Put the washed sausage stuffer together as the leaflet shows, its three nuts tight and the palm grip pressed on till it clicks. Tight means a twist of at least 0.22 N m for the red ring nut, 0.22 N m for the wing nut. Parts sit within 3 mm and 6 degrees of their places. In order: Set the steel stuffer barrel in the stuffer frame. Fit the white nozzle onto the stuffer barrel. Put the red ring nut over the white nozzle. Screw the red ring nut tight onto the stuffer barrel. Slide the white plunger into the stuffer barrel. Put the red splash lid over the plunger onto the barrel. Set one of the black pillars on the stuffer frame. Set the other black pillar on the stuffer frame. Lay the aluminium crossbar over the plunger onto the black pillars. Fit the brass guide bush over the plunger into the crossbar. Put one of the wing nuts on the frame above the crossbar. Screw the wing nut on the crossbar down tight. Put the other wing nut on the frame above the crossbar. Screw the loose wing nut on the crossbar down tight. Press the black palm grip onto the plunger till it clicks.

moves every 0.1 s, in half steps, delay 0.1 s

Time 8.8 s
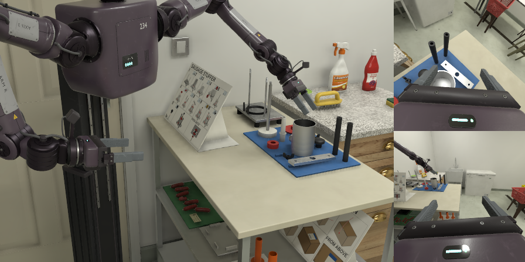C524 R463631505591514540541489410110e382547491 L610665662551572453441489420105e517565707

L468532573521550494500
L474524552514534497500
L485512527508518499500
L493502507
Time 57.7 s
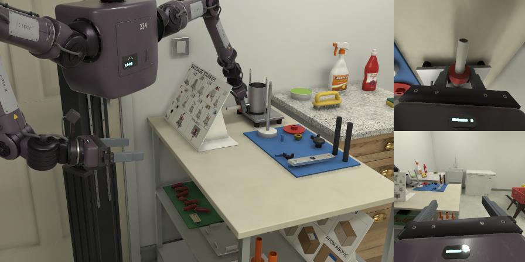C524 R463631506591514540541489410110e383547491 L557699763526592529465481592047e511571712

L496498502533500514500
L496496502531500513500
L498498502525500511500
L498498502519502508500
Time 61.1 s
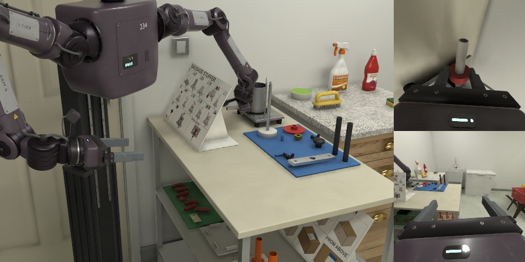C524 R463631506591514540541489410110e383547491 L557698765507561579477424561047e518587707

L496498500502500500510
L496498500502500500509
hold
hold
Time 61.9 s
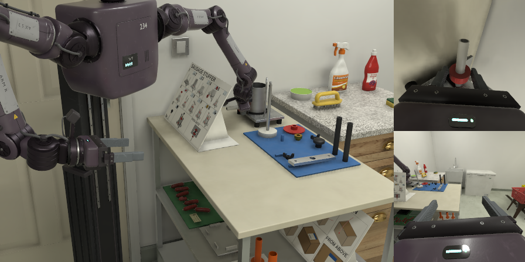C524 R463631505591514540541489410110e383547491 L556698764509568573474431568056e516583709

L500502496442500478500
L501500494436500475500
L501500492436500475500
L501496494448500478500
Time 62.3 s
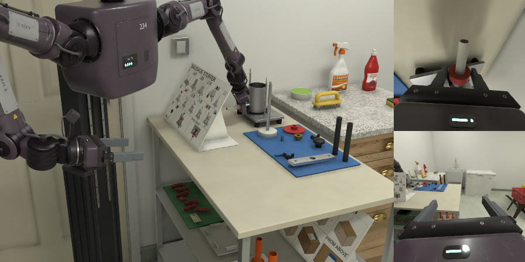C524 R463631506591514540541489410110e383547491 L557699763523590536465473590056e512572712

L501498494459500484500
L500500496465500486500
L498498498469502487500
L496498498475502489500
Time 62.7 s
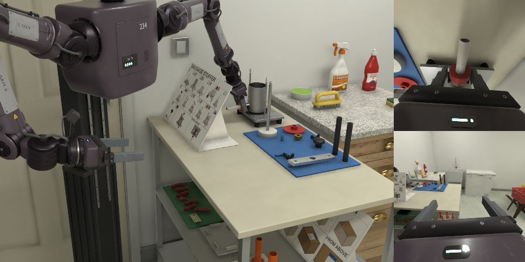C524 R463631505591514540541489410110e382547491 L558699763532594513464499593056e512573712

L498498498481500492500
L500496500485500492500
L498496498486500495481
L499498494490500497500
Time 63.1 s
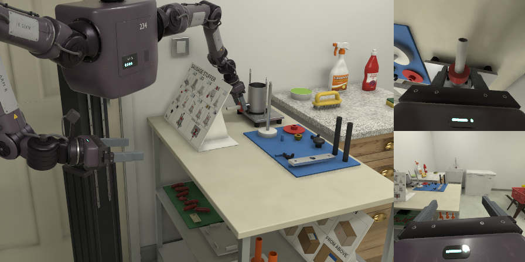C524 R463631506591514540541489410110e383547491 L557699762537593498465516592056e513583711

hold
hold
hold
hold
hold
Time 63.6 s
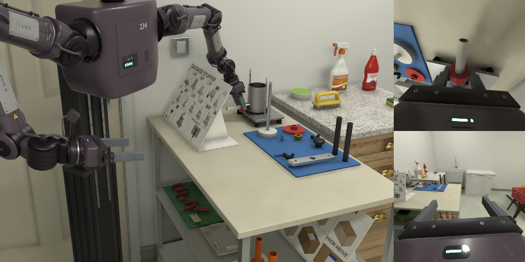C524 R463631506591514540541489410110e383547491 L558699762537593496465518592047e513584711

L498498500504500500500
L496498502510500501500
L496498502516500504500
L496498502519500506500
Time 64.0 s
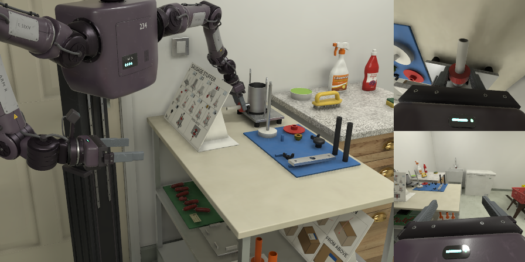C524 R463631506591514540541489410110e383547491 L557699762536593501465513593047e513581711

L496498502515500506500
L496498502512502505500
hold
hold
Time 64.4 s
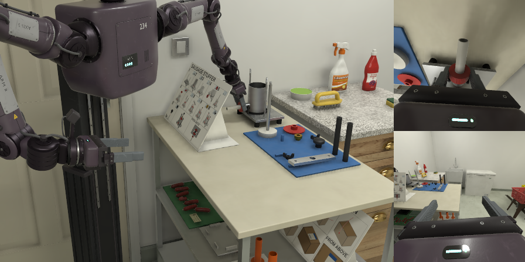C524 R463631506591514540541489410110e382547491 L557699762533594510465503594047e512574712

hold
L496500502508500503500
L496500504514500505500
L496500502512500505500
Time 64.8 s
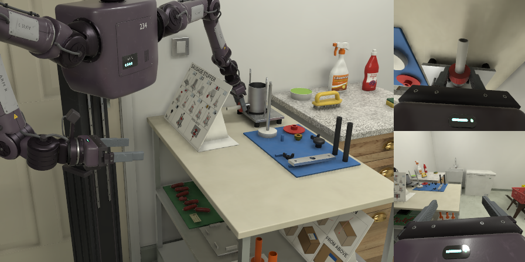C524 R463631506591514540541489410110e382547491 L557699762533594512465500594047e512574712

hold
hold
hold
L496500504500500502500
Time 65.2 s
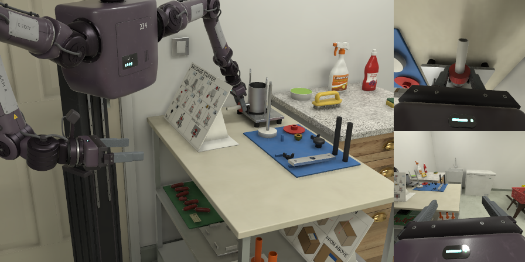C524 R463631505591514540541489410110e383547491 L557699762532594515465497594047e511573712

L496500502498500502500
L496500502498498500500
L496500500498498500511
L498498502498500500500
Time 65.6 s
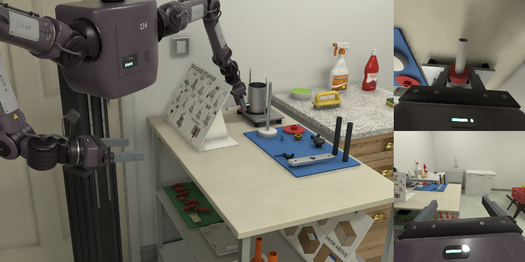C524 R463631506591514540541489410110e383547491 L557699762532594512464500593047e511574712

hold
hold
hold
L498498498
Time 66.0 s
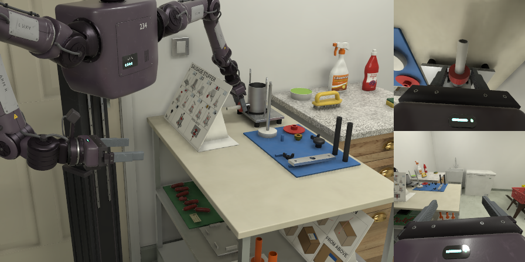C524 R463631506591514540541489410110e383547491 L557699763532594512465501594058e512574712

hold
hold
hold
L494482499
L488464497
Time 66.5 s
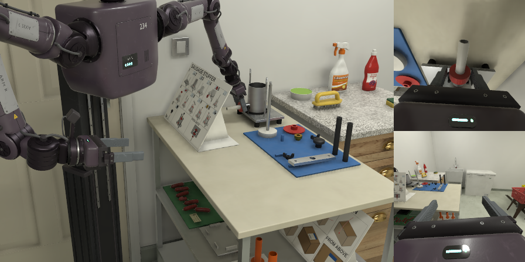C524 R463631506591514540541489410110e382547491 L557699762532594512465500594058e511572712

L482444496
L481426494
L492412503
L507408513
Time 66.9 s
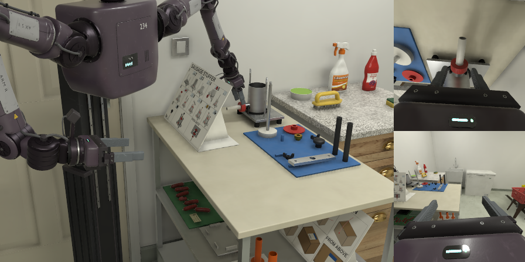C524 R463631506591514540541489410110e383547491 L554687762532594512465500594058e507562713

L518408524
L524410535
L530414541
L534420544
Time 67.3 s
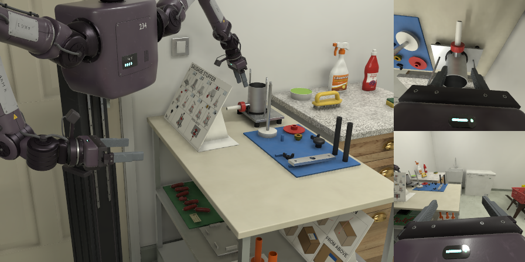C524 R463631505591514540541489410110e382547491 L559665768532594512465500594058e502549711

L537424548
L539426550
L537440548
L532456542
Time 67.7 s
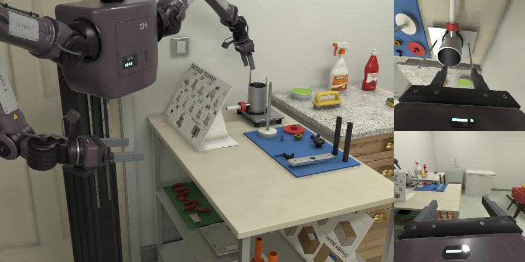C524 R463631506591514540541489410110e383547491 L567650777532594512465500594058e503549710

L517476526
hold
hold
hold
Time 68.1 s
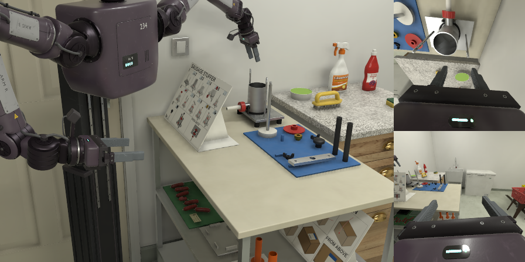C524 R463630506591515540541489410110e383547491 L572645783532594511465501594058e505554711

hold
hold
B497502496
B488506484
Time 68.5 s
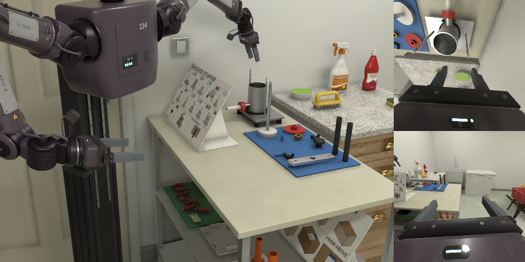C524 R463631506591514540541489410110e382547491 L572644783532594512465500594058e505553711

L496498502 B475513468
B464520453
B456525443
B451528437
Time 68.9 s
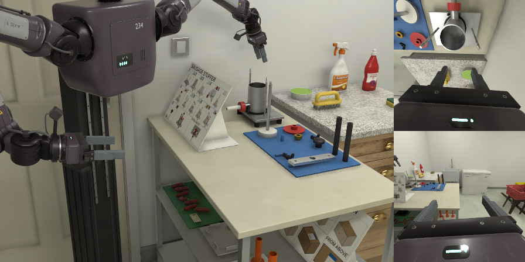C524 R445631514595514529531489406110e359547513 L584644777533594508476500597058e510553715

B450529436
B454527439
B460523447
B469518459
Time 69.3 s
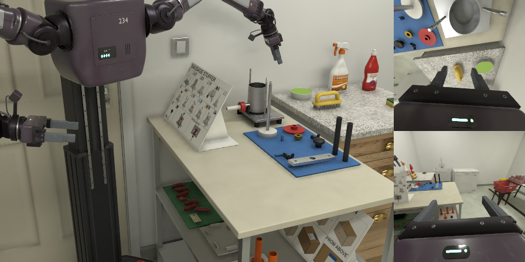C524 R418630534598514513514488402110e337547541 L600644770534594502492501600058e517553718

B481511474
B493504490
hold
hold
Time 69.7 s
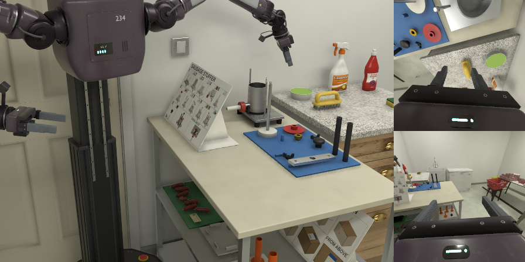C524 R407630545599514504505488401110e327547559 L609645764534594499501501600058e521553720

hold
hold
hold
hold
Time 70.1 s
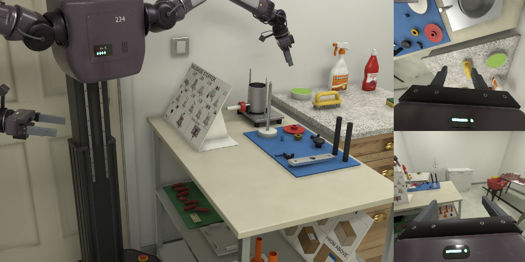C524 R408631543599514504506489401110e327547559 L609644762534594500501500600058e521553720

hold
hold
hold
L491494489506514499500
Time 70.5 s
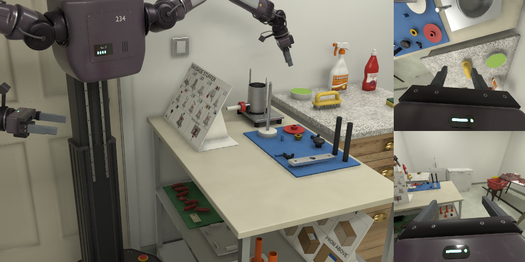C524 R408631544599514504506489401110e327547559 L609644763534594499501500600058e521553720

L484492482514530497500
L475488473523546496500
L470486461526560497472
L469488454530564497500
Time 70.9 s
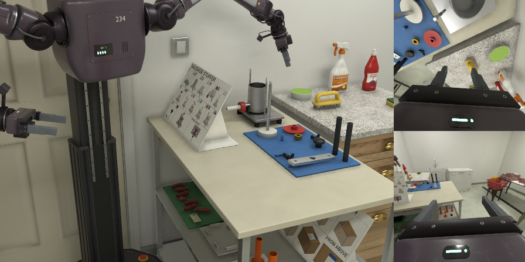C524 R408630544599514504506488401110e327547559 L606643758536593502528487595058e520543715

L467492454532566497500
L469496452532566499500e508458447
L469498454532564499500e510464441
L466500456534564502500
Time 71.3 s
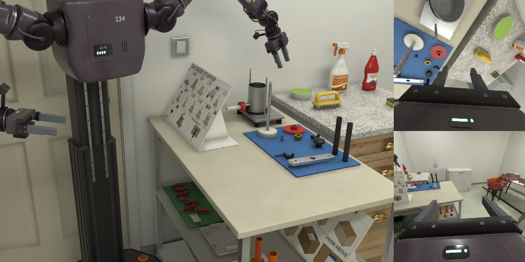C524 R408631543599514504506489401110e327547559 L600641748539592505565468569047e520535707

L468500456534564502500
L468502456534564502500
L467502454534564502500
L467504454536564504500e511486435
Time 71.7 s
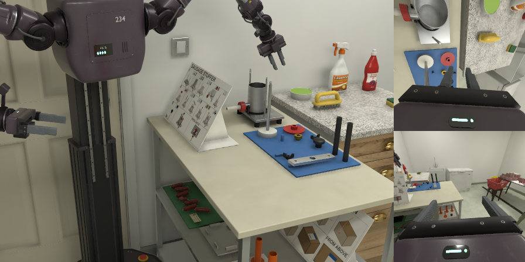C524 R408631544599514504506489401110e327547559 L593642738543590510588456519030e521528694

L468506456536562504500e513492431
L468506456538562504500
L468508456538562506500
L468510458538560506500e494490463
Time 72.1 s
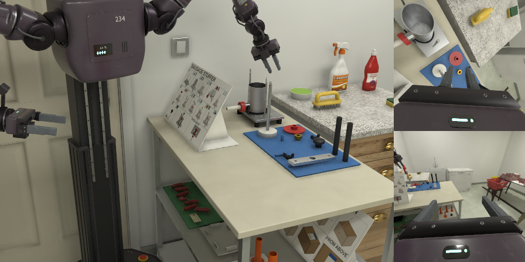C524 R408631543599514504506489401110e327547559 L586643727546587514582463457030e523526676

L468512458538560506500e470472515
L470514459539562508500e463470542
L472516461539560508500e477482532
L477514469532546505500e491492513
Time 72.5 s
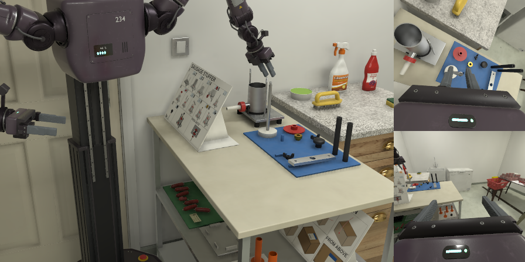C524 R407631544599514504506489401110e327547559 L579647717549585517553486416030e518521681

L486512478522532504500e498498502
L493506487512518503500e500502498
hold
hold
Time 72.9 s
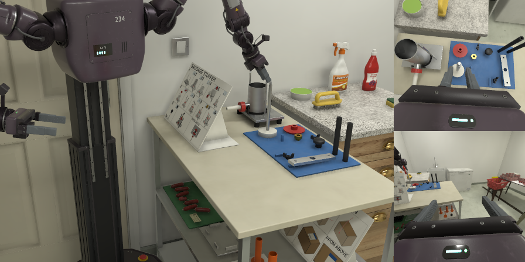C524 R407631543599514504506489401110e327547559 L576649713551584519535500406030e517521681

hold
L498500504
hold
L500500502
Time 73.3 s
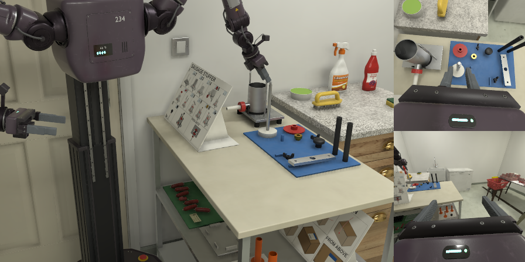C524 R407631544599514504506489401110e327547559 L576649713551584519535500406030e517521681

hold
L500500502
hold
hold
L502510504e507508513
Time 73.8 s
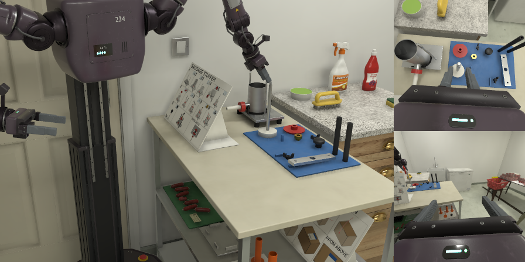C524 R407631543599514504506489401110e327547559 L577649713551584519535500406030e518521681

L507522507e511516529
L513536507e518528542
L519546508
L517544510
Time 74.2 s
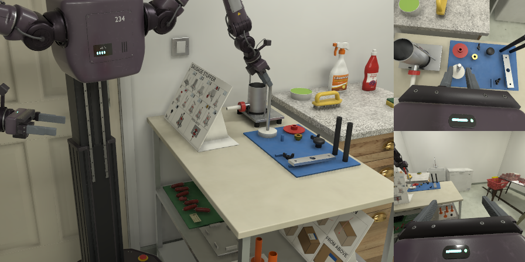C524 R407631543599514504506489401110e327547559 L579655714551584519535500406030e520524687

L513536509
L508524505
L504512502
hold
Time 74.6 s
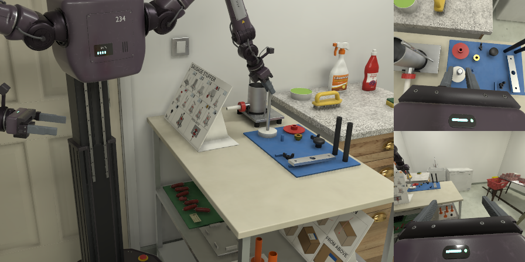C524 R408631544599514504506489401110e327547559 L582663715551584519535500406030e525532692

hold
L498500502500500500477
L498500502
hold
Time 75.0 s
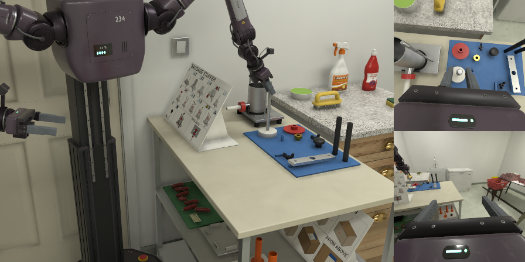C524 R407631544599514504506489401110e327547559 L582663716551584519535500406030e525532692

hold
hold
hold
hold
hold
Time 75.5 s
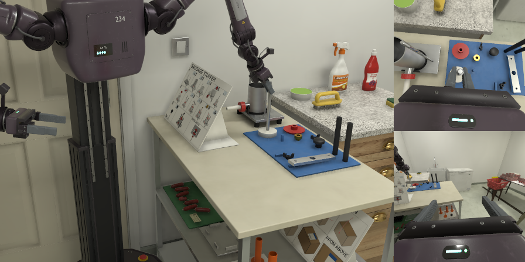C524 R407631544599514504506489401110e327547559 L582663716551584519535500406014e525532692

hold
hold
L498496500
hold
L498496500
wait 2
L498480502
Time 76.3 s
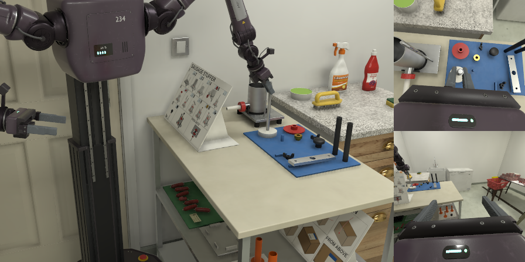C524 R408631544599514504506489401110e327547559 L582663715551584519535500406014e525532692

L496462502500498500500
L488436503500490500500
L476418503500484500500e442440496
L471420507500482498500e434446515
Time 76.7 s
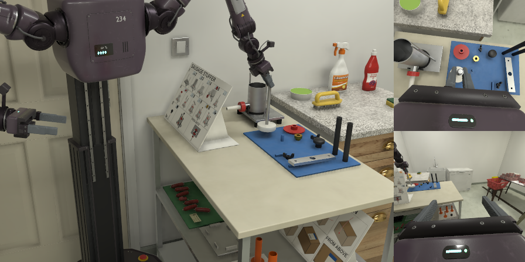C524 R408630544599515504506489401110e327547559 L581653716549585521539500408014e521526689

L471436511500480498500e436462531
L472444513500480500500e428480569
L476444516498480500500e414500606
L473444523498478500500e411524623
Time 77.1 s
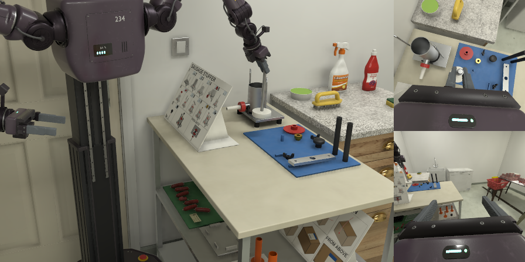C524 R407631543599514504506489401110e327547559 L574638718544585529555501416014e501517704

L471444529498476498500e415546620
L470440537498474498500e424560607
L466434555500470498500e431576597
L468436575502466496500e441582582
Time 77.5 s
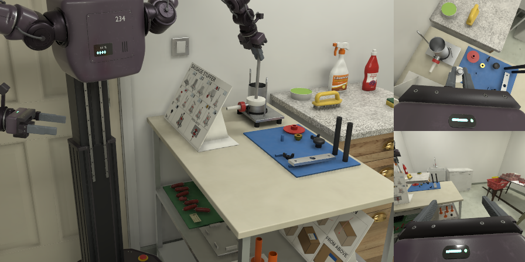C524 R407630544599514504506489401110e327547559 L569627725538585536568501427014e487525723

L474450592502468496500e457576562
L483466603502472496500e469564543
L499482606502484498500e476556534
L513492604500494500500e488544523
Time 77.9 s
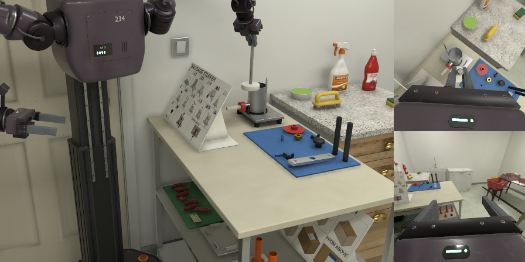C524 R407631544599514504506489401110e327547559 L565618749530584545583501444014e476544739

L532500598e507526511
L543504587
L546502563
L538500540
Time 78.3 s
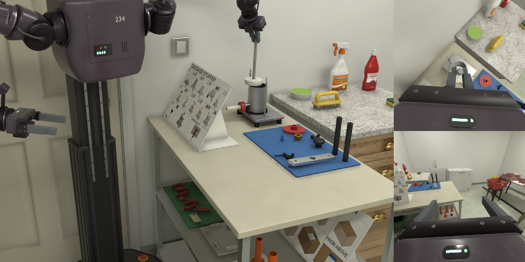C524 R407630544599514504506488401110e327547559 L572619767529585545584501445014e479548741

L520498516
L504494502
hold
hold
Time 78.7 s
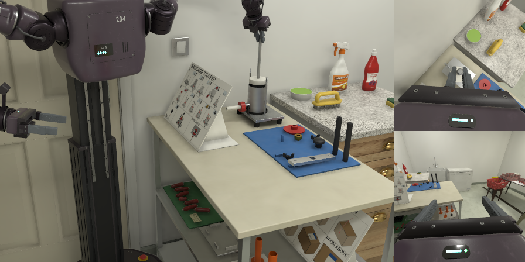C524 R408631544599514504506489401110e327547559 L576619770529584545583501445014e483549740

hold
L498502500
L498508500502500498500
L496514500
